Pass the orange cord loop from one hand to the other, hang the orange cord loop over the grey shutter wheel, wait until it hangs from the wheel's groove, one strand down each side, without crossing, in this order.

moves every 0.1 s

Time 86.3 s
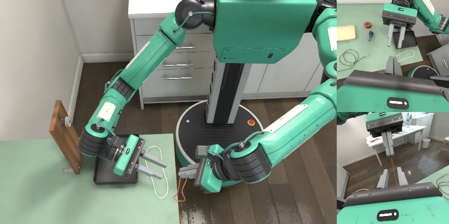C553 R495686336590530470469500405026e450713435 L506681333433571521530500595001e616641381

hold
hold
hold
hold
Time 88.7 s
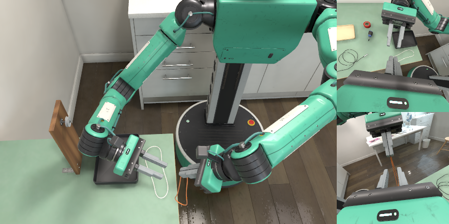C553 R495686336590530470469500405026e450713435 L506681334433571522531500595001e616641381

hold
hold
hold
hold
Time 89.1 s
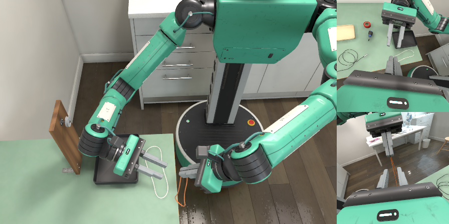C553 R495686336590530470469500405026e450713435 L506681334433571522531500595001e616641381

hold
hold
hold
hold
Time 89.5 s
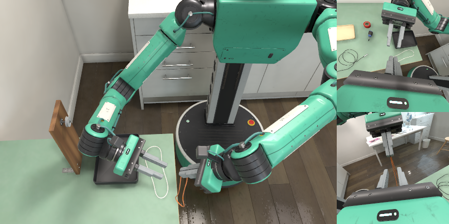C553 R495686336590530470469500405026e450713435 L506681334433571522531500595001e616641381

hold
hold
hold
hold
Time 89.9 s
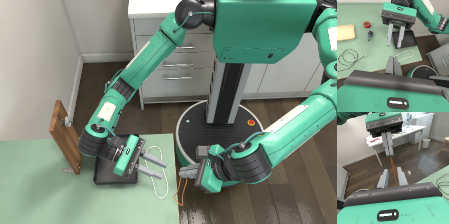C553 R495686336590530470469500405026e450713435 L506681334433571522531500595001e616641381

hold
hold
hold
hold
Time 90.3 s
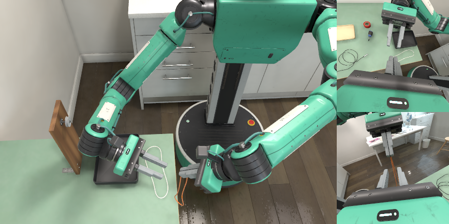C553 R495686336590530470469500405026e450713435 L506681334433571522531500595001e616641381

hold
hold
hold
hold
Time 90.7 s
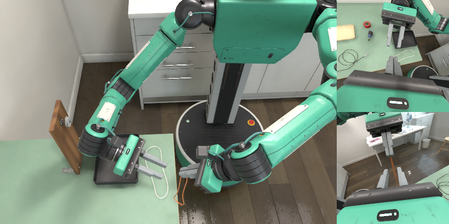C553 R495686336590530470469500405026e450713435 L506681334433571522531500595001e616641381

hold
hold
hold
hold
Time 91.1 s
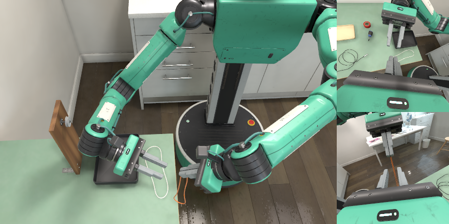C553 R495686336590530470469500405026e450713435 L506681334433571522531500595001e616641381

hold
hold
hold
hold
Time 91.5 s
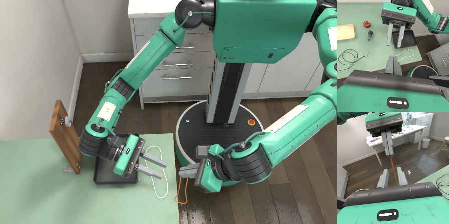C553 R495686336590530470469500405026e450713435 L506681334433571522531500595001e616641381

hold
hold
hold
hold
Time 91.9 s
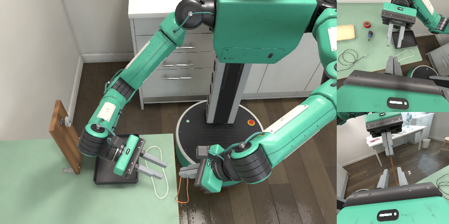C553 R495686336590530470469500405026e450713435 L506681334433571522531500595001e616641381

hold
hold
hold
hold
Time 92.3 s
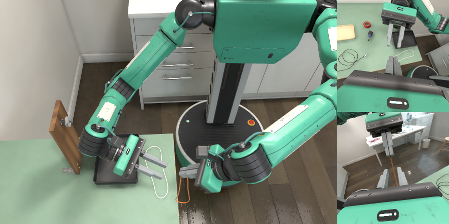C553 R495686336590530470469500405026e450713435 L506681334433571522531500595001e616641381

hold
hold
hold
hold
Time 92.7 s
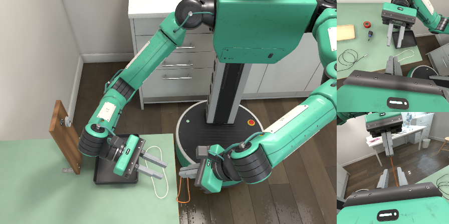C553 R495686336590530470469500405026e450713435 L506681334433571522531500595001e616641381

hold
R510501499
R519503497
R524503496
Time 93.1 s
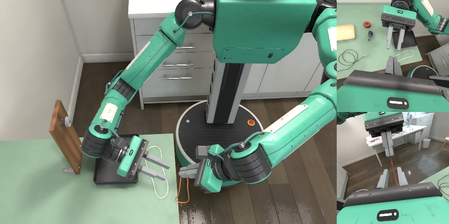C553 R499687336590531470469500405026e451714434 L506681334433571522531500595001e616641381

R523503496
R523504496e512506491
R521503496499499500500e512506491
R514501498e508503493
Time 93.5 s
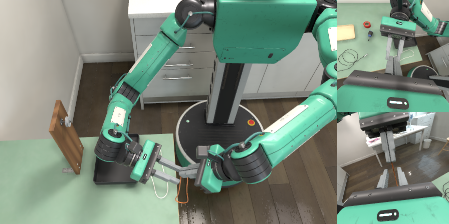C553 R508689334591530471469500405026e455716432 L506681334433571522531500595001e616641381

R505500500500500501500e503500496
hold
hold
hold
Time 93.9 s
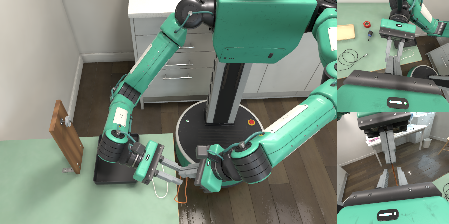C553 R509689333590531471469500405026e455716431 L506681334433571522531500595001e616641381

R502499501500500500474
hold
hold
hold
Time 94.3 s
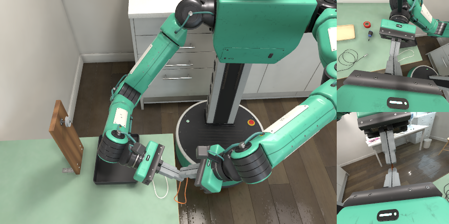C553 R509689333591531471469500405001e455716431 L506681334433571522531500595001e616641381

hold
hold
hold
hold
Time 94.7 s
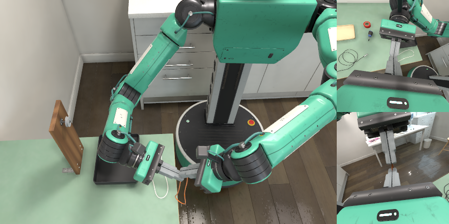C553 R509689333591531471469500405001e455716431 L506681334433571522531500595001e616641381

R501498502
hold
hold
hold
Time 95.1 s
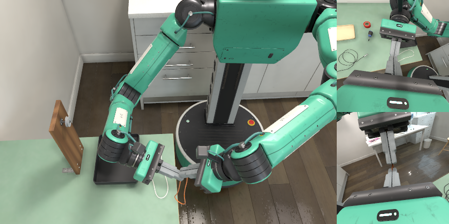C553 R509689334591531471469500405001e455716431 L506681334433571522531500595001e616641381

hold
hold
hold
hold
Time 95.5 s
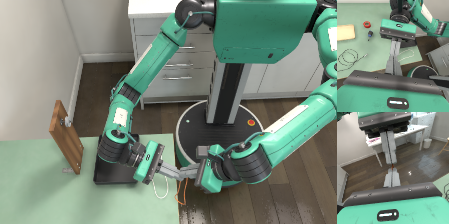C553 R509689334591531471469500405001e455716431 L506681334433571522531500595001e616641381

hold
hold
L501498501500500500529
hold
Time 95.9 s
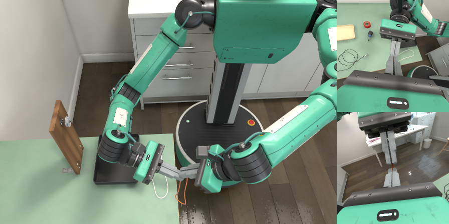C553 R509689334591531471469500405001e455716431 L506681333433571522531499595012e616641381

L501499502
L502499502
L514496499
L534490494
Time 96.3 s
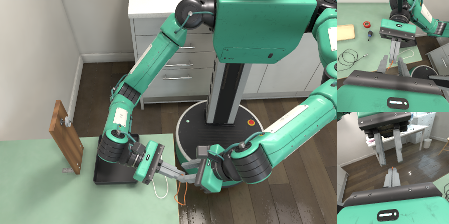C553 R509689334591531471469500405001e455716431 L507681333433571522531499595030e617640381

R500499502 L549487497
R498498503501501501500 L553488511
R493497505503503502500 L551490523
R488497508505505504500 L550491528e561486502
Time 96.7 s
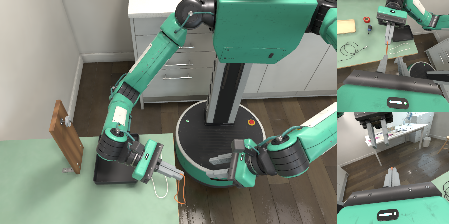C553 R507689334590533470468501405001e454716433 L528677336433571521530500595030e642635378

R484497511507507505500 L538493523e544490504
R479497512508508507500 L520496513e521495503
R475496514509509508500
R471495516511511508500
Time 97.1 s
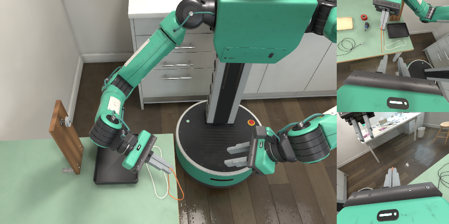C553 R499688339582544464457508410001e446710438 L538675342433571521530500595030e654631380

R470495517512512509500
R471494518512511509500
R471494519512511510500
R470494519512511510500
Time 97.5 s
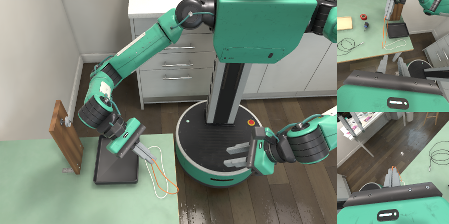C553 R486686346569561461441516421001e436701446 L538675342433571522531499595030e654631380

R468494519512512509500 L501499501
R468495519512512509500e486478512
R469494520512512509500e488479510
R470494519512511510500
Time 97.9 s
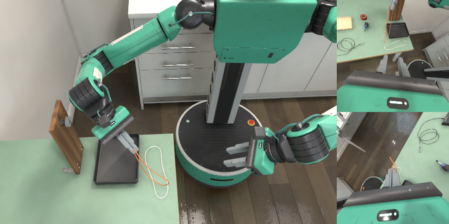C553 R472685353553576462426520436000e429691452 L538675342433571522531499595030e654631380

R469494520512511510500
R469493520512512510500
R469494521512512509500
R470493521512512509500
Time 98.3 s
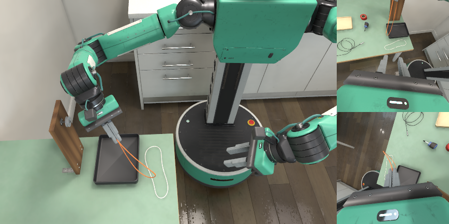C553 R459682361536588469414518453000e424681457 L538675342433571522531499595030e654631380

R470493521513511509500
R470493520513511510500e494476504
R470493521512512510500e493471508
R470492522512512510500e495477507
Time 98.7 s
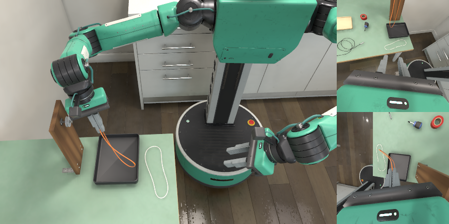C553 R445680369519596481405513471000e421670461 L538675342433571522531499595030e654631380

R471492521511511509500e498485501
R473493519510510508500e499489499
R478495516509508507500e499489499
R482495514508507506500e500493497
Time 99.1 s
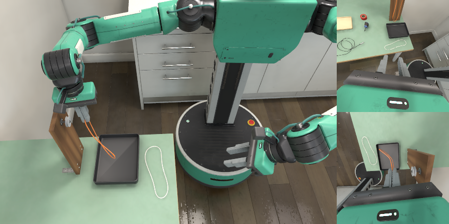C553 R434678376506600494401505487000e420664463 L538675342433571522531499595030e654631380

R488495510506506505500e500495497
R492496508504504503500e500495497
R495497505502502502500e500496498
Re500497498
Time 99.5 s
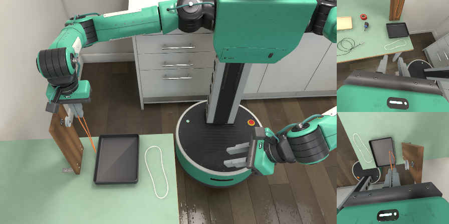C553 R429677379501600500400501493000e420661463 L538675342433571522531499595030e654631380

hold
hold
hold
hold
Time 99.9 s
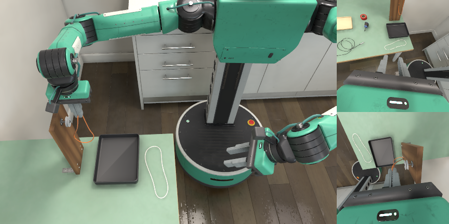C553 R429677379500600500400500493000e420661463 L538675342433571522531499595030e654631380

hold
hold
hold
hold
